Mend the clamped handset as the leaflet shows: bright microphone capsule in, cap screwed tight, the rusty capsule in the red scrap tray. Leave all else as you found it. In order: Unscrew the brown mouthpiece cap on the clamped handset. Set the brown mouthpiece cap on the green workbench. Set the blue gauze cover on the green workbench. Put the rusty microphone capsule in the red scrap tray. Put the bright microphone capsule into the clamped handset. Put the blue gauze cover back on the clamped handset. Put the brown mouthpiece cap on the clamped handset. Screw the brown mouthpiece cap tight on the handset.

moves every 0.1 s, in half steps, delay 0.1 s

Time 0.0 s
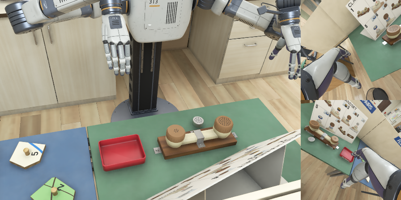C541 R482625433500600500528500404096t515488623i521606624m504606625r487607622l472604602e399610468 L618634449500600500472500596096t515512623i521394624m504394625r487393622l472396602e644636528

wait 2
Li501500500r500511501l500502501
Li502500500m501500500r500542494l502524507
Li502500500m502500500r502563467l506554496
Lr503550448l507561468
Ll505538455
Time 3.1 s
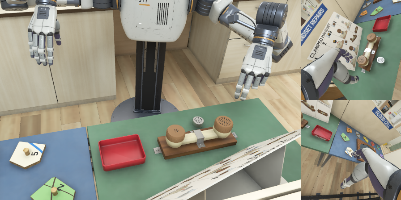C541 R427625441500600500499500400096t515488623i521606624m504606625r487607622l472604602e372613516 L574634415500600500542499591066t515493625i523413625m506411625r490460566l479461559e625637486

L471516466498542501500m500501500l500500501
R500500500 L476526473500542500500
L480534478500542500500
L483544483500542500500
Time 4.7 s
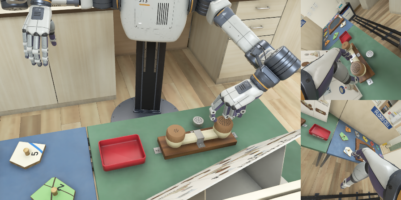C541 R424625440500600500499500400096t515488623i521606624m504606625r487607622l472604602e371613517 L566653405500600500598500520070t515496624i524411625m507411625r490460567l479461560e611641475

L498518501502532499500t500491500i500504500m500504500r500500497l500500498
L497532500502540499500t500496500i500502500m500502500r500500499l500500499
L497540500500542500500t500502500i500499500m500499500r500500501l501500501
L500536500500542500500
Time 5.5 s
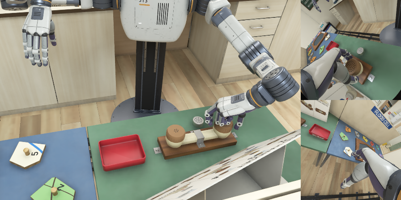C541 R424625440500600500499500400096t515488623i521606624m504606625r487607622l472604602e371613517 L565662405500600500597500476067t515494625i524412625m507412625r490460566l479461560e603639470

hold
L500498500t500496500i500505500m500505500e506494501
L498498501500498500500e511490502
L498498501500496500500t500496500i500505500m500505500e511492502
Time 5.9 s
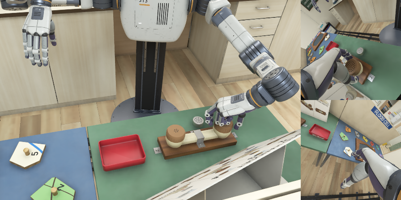C541 R424625440500600500499500400096t515488623i521606624m504606625r487607622l472604602e371613517 L565662405500600500597500476063t515493625i524414625m507414625r490460566l479461560e603639470

Lt500496500i500505500m500505500e510494503
L500502500500498500500t500496500i500505500m500505500
L500500500500496500500t500496500i500505500m500505500
Lt500501500i501500500m500505500
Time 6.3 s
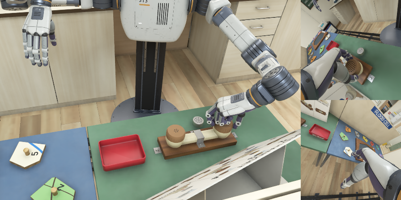C541 R424625440500600500499500400096t515488623i521606624m504606625r487607622l472604602e371613517 L565662405500600500597500478055t515489625i524420625m507420625r490460566l479461560e605638470

L500500500500496500500t501492499i500503499m500503499r500500499l500500499
Lt502474496i499511498m499510497r500500497l500500498
L502500499500496500500t504459490i498519497m499517495l500500497
L500500500500492500500t504457487i498521496m499519494r500500497
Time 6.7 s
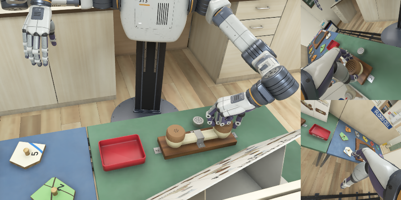C541 R424625440500600500499500400096t515488623i521606624m504606625r487607622l472604602e371613517 L565662405500600500598500480051t515487624i524421625m506422625r490460564l479461558e605638471

L498500501500486500500t504457486i498523495m499522493r500500497l501500497
L498500501500476500500
L497500500500464500500t505457486r500500497l501499498
L500500500500446500500r500500497l500500498
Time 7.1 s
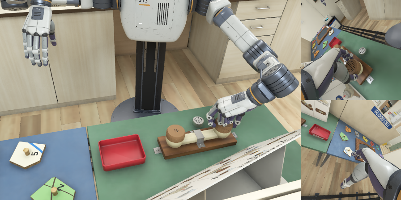C541 R424625440500600500499500400096t515488623i521606624m504606625r487607622l472604602e371613517 L565662405500600500600500493049t514486624i524422625m506422625r491460561l479461555e608639472

L500500500500428500500
L500500500500406500500r499499497l500500498
L500500500500390500500e547530553
L500500500498382501500
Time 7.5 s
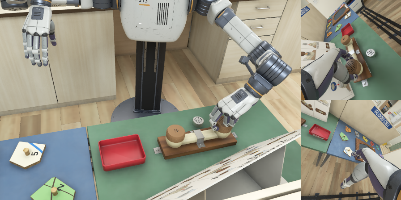C541 R424625440500600500499500400096t515488623i521606624m504606625r487607622l472604602e371613517 L565662405501600501593499537049t514486624i524422625m505422625r490460558l479461553e616644480

L498500501500380500500t506457486r500499499l500499499
L498500501500380500500
L498500501500380500500
L498500501500380500500i497523495r500499499l500499499e463502468
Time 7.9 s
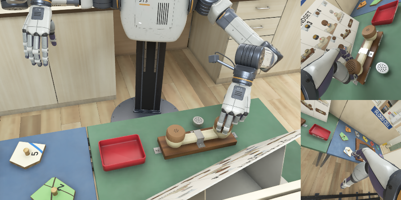C541 R424625440500600500499500400096t515488623i521606624m504606625r487607622l472604602e371613517 L565662405500600501536499593049t514486624i524422625m505422625r490458557l478460552e620648486

L497500500500382497500
L497500500500388497500
L496500501502396499500e432490448
L496500501502408499500e463438450
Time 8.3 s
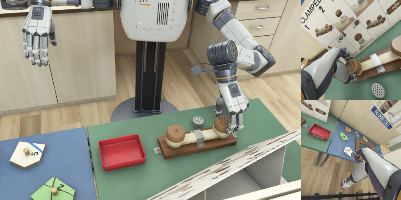C541 R424625440500600500499500400096t515488623i521606624m504606625r487607622l472604602e371613517 L565662405500600500458500591049t514486624i523422625m505422625r490458556l478459551e611649479

L496500501502422499500e488386452
L496500501502432499500e498368462
L498500501502434499500e480376465
Re502500499 L496502501504420499500e456376465
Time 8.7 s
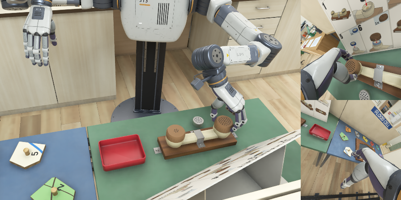C541 R424624440500600500499500400096t515488623i521606624m504606625r487607622l472604602e371613517 L565662405499600499413500549049t513486624i523421625m505422625r490458556l478459551e607631470

Re502500499 L497502500504400499500e429376464
L497500500503392500500e414394468
L497500500502396499500e416424478
L497500500502416499500e431456485
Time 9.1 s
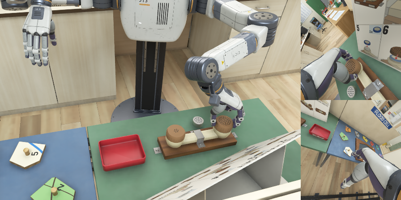C541 R424625440500600500499500400096t515488623i521606624m504606625r487607622l472604602e371613517 L565662405500600500400500494049t515485624i523421625m505422625r490458556l478459551e596608463

L497498500503436500500e447474491
L499498498501460502500
hold
hold
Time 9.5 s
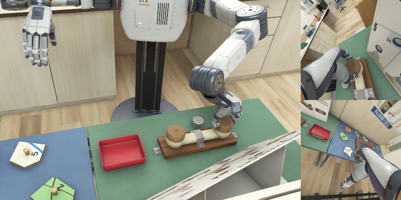C541 R424625440500600500499500400096t515488623i521606624m504606625r487607622l472604602e371613517 L565661405500600500414500448049t515486624i523421625m505422625r490458556l478459551e586602461

Lt503462489i498522495m501520494e493488500
L500500500503502500500t501482497i499510499m501509498
L500500500500508500500t500501500i500499500m499500500
L500500500500516500500t500502500i500497500m499498500
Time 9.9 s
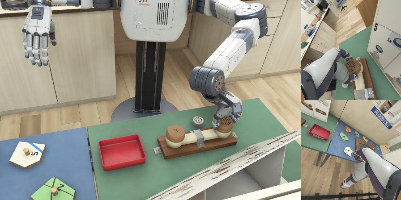C541 R424624440500600500499500400096t515488623i521606624m504606625r487607622l472604602e371613517 L565661405500600500414500448050t515486624i523421625m506422625r490458556l478459551e585601461

L502500499500536500500t500504500i500496500m499496500e519482509
L502500499500558500500t500509499i500491500m501491500r500502502l500501502
L500498500500586500500t500507500i500493500m501490500r500502506l501502505
L500498500500606500500t500502500i500499500m501497500l500501504e566464532
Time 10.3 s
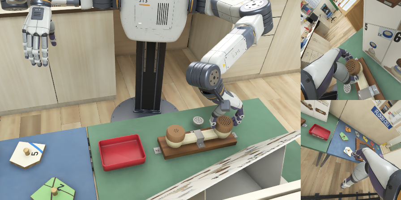C541 R424625440500600500499500400096t515488623i521606624m504606625r487607622l472604602e371613517 L565662405500600500403500477065t515493624i523413625m505414625r490459557l478459552e588598463

L501500502500616500500m501502500
L501500502500618500500t500497500r500500502l500500502
L500500500500620500500r500500502e591488553
L500498500500620500500r500500502
